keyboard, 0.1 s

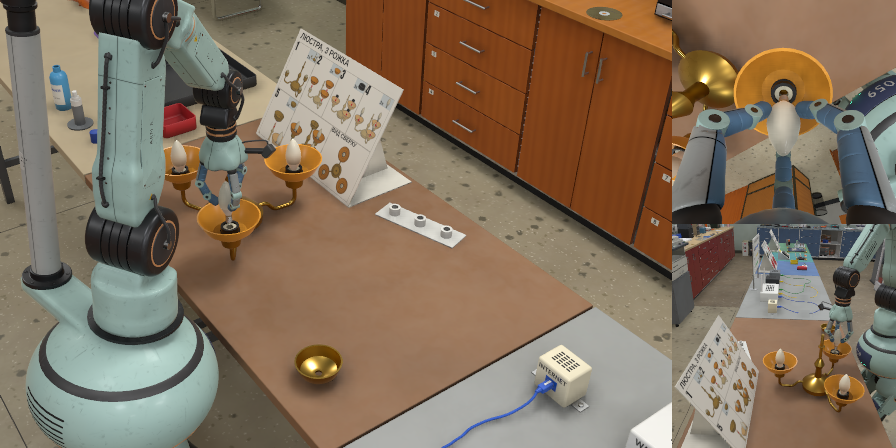R -221 982 1454, -1 100 0, -51 0 -86, 30, tips 0 -24 146, 20 11 146, -20 10 146. Base. Camera 1150, 0 58 81, 100 0 0

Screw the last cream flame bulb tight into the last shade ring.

> f3 x15
